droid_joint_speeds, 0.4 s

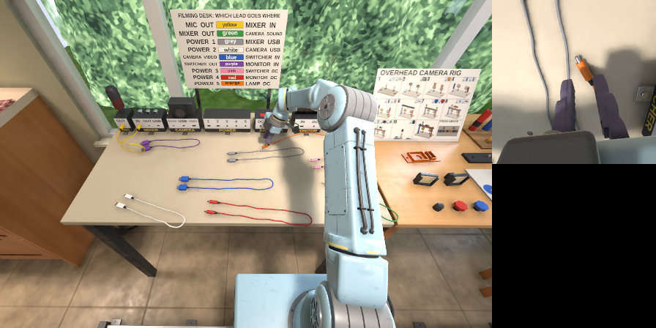R joints 8 57 21 70 -17 67 -116, 689 95 857, -6 32 -95, 98 20 0, 20. Torso joints 484. Base. Head 0 49. Camera 18 185 1468, 66 0 -75, 0 -100 0

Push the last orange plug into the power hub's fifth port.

[0.01, 0.15, 0.09, -0.30, -0.36, 0.50, -0.77, 0.73, 0.000, 0.000, 0.000, 0.000, 0.00, 0.00]
